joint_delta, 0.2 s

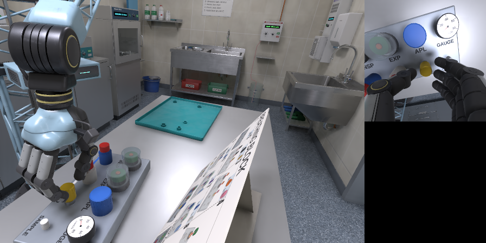R joints -16 54 -50 90 44 55 34, 771 -223 107, 1 -7 -100, 16 -98 7, 37, tips 0 -31 175, 30 29 178, 0 29 178, -30 29 178. Torso joints 551. Base. Camera 1180 -348 439, -55 72 -43, 77 63 6

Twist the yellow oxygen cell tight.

R536467560509460469289501t500500500m500500500r500500500 B500500500
